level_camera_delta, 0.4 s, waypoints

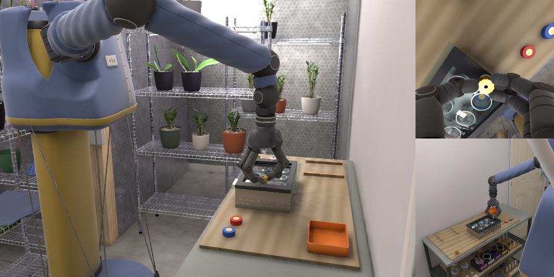R 168 442 1146, -1 100 -1, -94 -1 -33, 17, tips 0 -21 158, 15 18 159, -15 18 158. Base. Camera 551, 0 26 97, 100 1 0

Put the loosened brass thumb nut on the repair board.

R499500500500411500486t500508496i500494498m500496499 B500500500
